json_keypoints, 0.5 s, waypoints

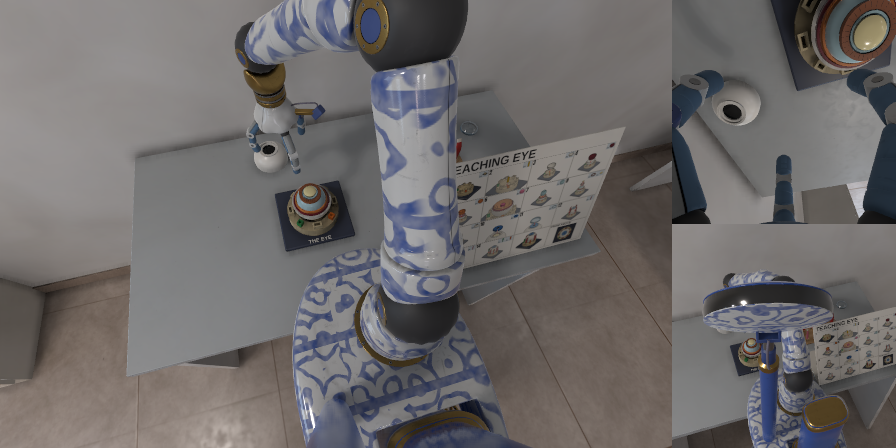R 500 127 180, 0 -3 -100, -67 74 -2, 117, tips 0 -65 146, 58 33 146, -58 34 147. Base. Head -15 64. Camera 0 135 762, 42 -11 -90, -26 -97 0
{"arm": {"points": [500.9, 129.9, 300.1, 546.2, 76.0, 181.3, 454.7, 177.7, 179.0], "thumb": [0.0, -64.9, 146.3], "index": [58.0, 33.5, 146.3], "middle": [-58.4, 33.6, 146.5]}, "base": [0.0, 0.0, 0.000], "head": [-0.262, 1.116]}

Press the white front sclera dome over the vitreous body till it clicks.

{"arm": {"points": [613.4, 167.8, 235.0, 656.6, 118.8, 115.4, 570.2, 215.0, 114.7], "thumb": [0.0, -63.5, 147.3], "index": [55.3, 32.2, 146.3], "middle": [-55.6, 32.3, 146.4]}, "head": [-0.261, 1.115]}
